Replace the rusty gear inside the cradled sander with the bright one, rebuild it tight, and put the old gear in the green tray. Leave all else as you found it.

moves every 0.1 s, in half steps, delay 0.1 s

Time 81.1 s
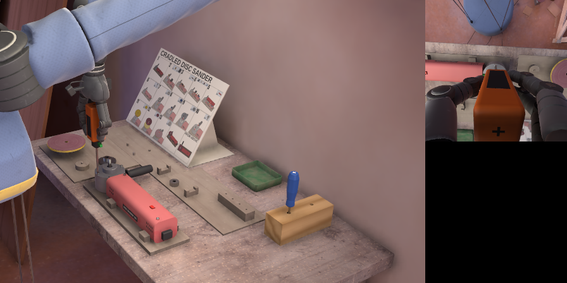C527 R426706667500600500443500582035t500471676i515529677m485529677e514577625

hold
hold
hold
hold
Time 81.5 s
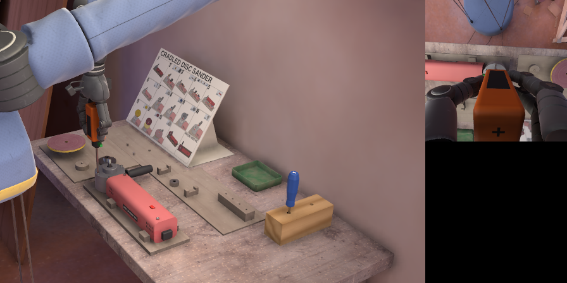C527 R426706668500600500443500582035t500471676i515529677m485529677e514577625

hold
hold
hold
hold
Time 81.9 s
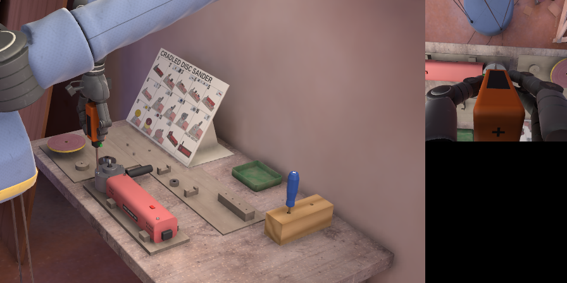C527 R426706668500600500443500582035t500471676i515529677m485529677e514577625

hold
R496508498
R496506498
hold
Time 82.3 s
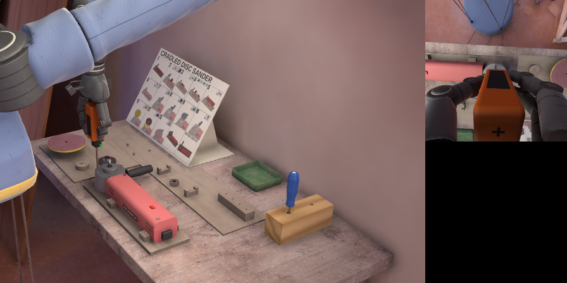C527 R426706668500600500443500582035t500471676i515529677m485529677e514576625

hold
hold
hold
hold
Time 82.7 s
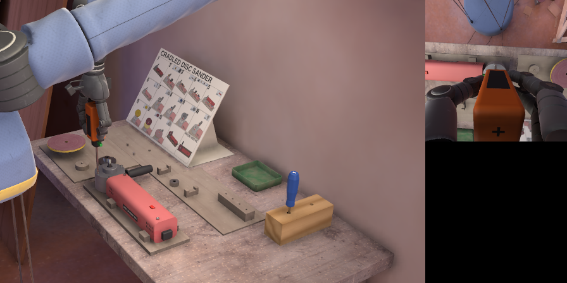C527 R426705668500600500443500582035t500471676i515529677m485529677e513576625

R498506498
hold
hold
hold
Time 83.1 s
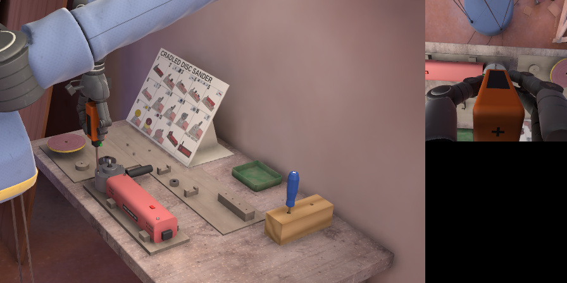C527 R426705667500600500443500582035t500471676i515529677m485529677e514576625

R496506500
hold
hold
hold
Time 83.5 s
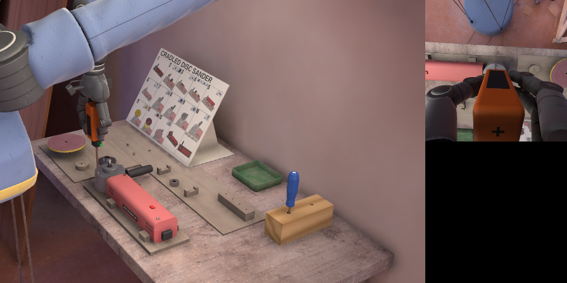C527 R426705668500600500443500582035t500471676i515529677m485529677e514576625

hold
hold
hold
hold
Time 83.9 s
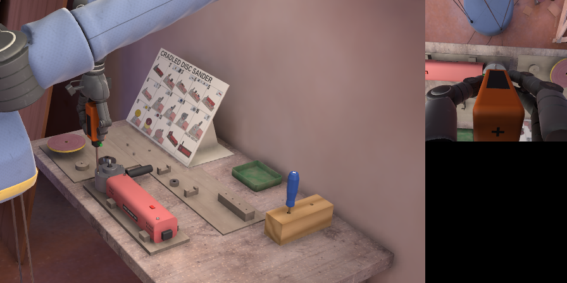C527 R426705668500600500443500582035t500471676i515529677m485529677e514576625

hold
hold
hold
R498508498
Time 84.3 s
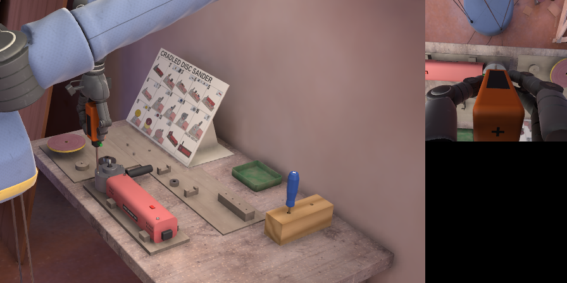C527 R426705668500600500443500582035t500471676i515529677m485529677e514576625

hold
R496488498
R496462498
R516436497
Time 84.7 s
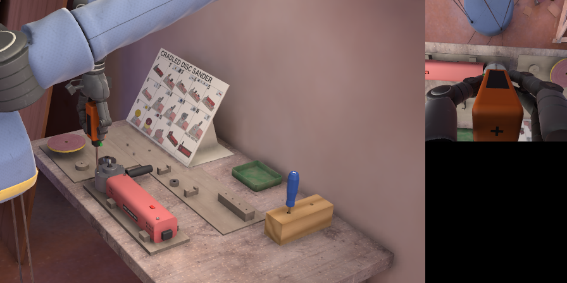C527 R426704667500600500443500582035t500471676i515529677m485529677e514576625

R543420491
R579440480e542464393
R606472474e554492380
R623494475500500500500e555510376
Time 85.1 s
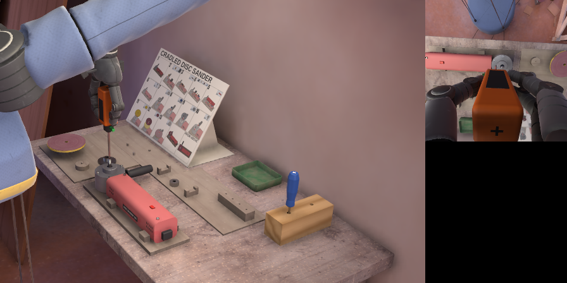C527 R441691664500600500443500582035t500471676i515529677m485529677e522567603

R625498475e549516378
R625496475e542514381
R622496473e534516387
R622496473e527516394
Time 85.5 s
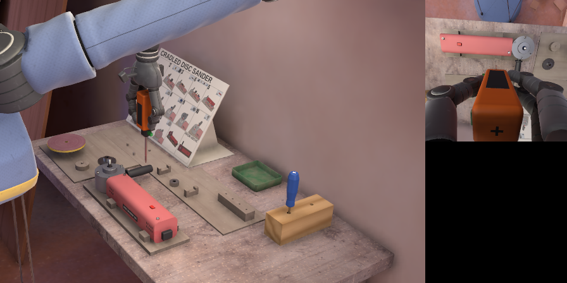C527 R469692659499600500443499582035t500471676i515528677m485529677e531570578

R622494473500500498500e521516398
R624496473e517518405
R625496475e512518417
R625496475e509516423
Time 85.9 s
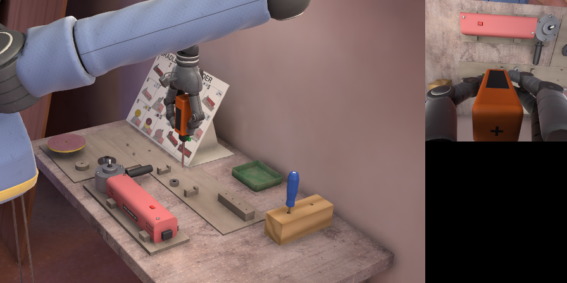C527 R496692654499600501443499582035t500471676i515528677m485529677e536574558

R625496475e507518429
R625494475e504514440
R623494475e502512448
R625494475e501510458
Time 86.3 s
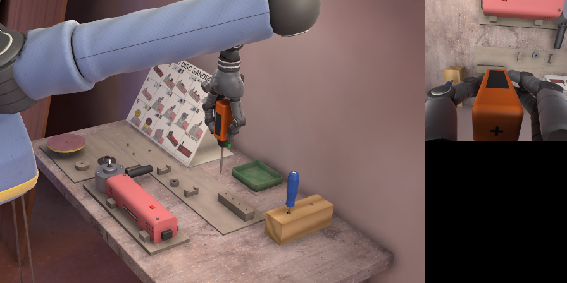C527 R523692649499600501443499582035t500471676i515528677m485529677e537577545

R624496473e502512466
R625494475e502512474
R625494475e501508484
R625496477e502508494
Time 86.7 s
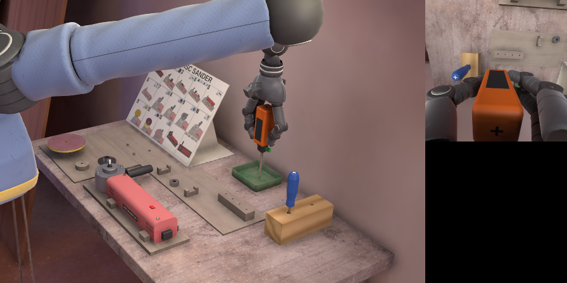C527 R551692643499600501443499582035t500471676i515528677m485529677e537579539

R625498477500500498500e504512502
R615514478e507518510
R599534481e507522516
R569546487e510530521
